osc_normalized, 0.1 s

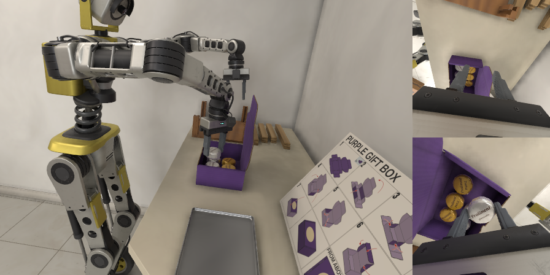R 460 -57 954, 0 0 -100, -70 -71 0, 56. L 521 236 1091, 14 -17 -98, 99 0 14, 51. Base. Camera 487 -885 1311, -7 93 -35, 99 11 10

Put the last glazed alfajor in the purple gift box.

[0.005, 0.000, -0.113, 0.000, 0.000, 0.000, 0.03, 0.000, 0.000, 0.000, 0.000, 0.000, 0.000, 0.08, 0.000, 0.000, 0.000]
